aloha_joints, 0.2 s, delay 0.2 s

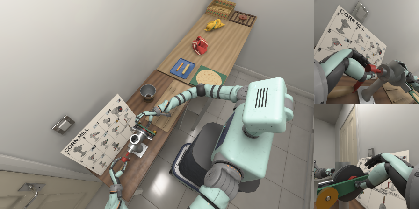R joints 56 21 -57 86 33 1 68, 494 163 191, -6 94 -32, 75 26 60, 52, tips 13 7 104, 18 72 105, 3 72 105. L joints 20 82 -36 82 -10 62 135, 470 378 171, 0 -99 -10, -100 0 -1, 20, tips 12 -22 104, 17 -55 105, 4 -55 104. Torso joints 296. Base. Camera 244 391 982, 27 -43 -86, -85 -53 0
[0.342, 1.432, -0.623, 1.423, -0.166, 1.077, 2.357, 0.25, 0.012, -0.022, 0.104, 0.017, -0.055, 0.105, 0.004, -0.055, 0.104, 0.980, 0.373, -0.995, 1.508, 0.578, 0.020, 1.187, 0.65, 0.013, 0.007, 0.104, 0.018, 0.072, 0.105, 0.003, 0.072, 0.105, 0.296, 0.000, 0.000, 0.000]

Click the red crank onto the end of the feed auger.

[0.388, 1.449, -0.667, 1.428, -0.202, 1.076, 2.427, 0.07, 0.016, -0.047, 0.094, 0.017, -0.038, 0.099, 0.004, -0.049, 0.102, 0.977, 0.367, -0.990, 1.504, 0.575, 0.019, 1.184, 0.46, 0.014, 0.011, 0.105, 0.018, 0.072, 0.105, 0.003, 0.072, 0.105, 0.296, 0.000, 0.000, 0.000]
